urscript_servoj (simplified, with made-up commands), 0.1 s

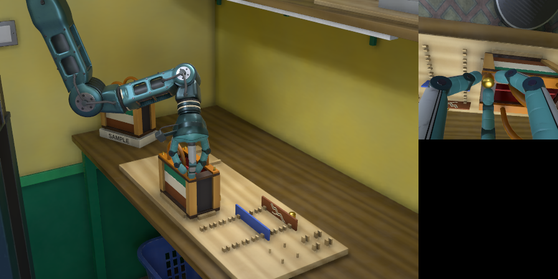R joints 6 10 98 -40 -100 -107, 432 -110 167, 0 0 -100, -1 100 0, 25, tips 0 -20 152, 18 10 153, -18 10 152. Torso joints 824. Base. Camera 332 -1420 813, 10 91 -39, 99 -12 -1
servoj([0.1111, 0.1749, 1.7139, -0.7044, -1.7375, -1.8670])
rq_move(213)
set_thumb([0.000, -0.020, 0.152])
set_index([0.018, 0.010, 0.153])
set_middle([-0.018, 0.010, 0.152])
set_torso([0.824])
set_base([0.000, 0.000, 0.0000])

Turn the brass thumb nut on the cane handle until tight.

servoj([0.1322, 0.1199, 1.8314, -0.6194, -1.5961, -2.1478])
rq_move(223)
set_thumb([0.000, -0.017, 0.153])
set_index([0.014, 0.008, 0.153])
set_middle([-0.015, 0.009, 0.152])
set_base([0.000, 0.000, 0.0001])
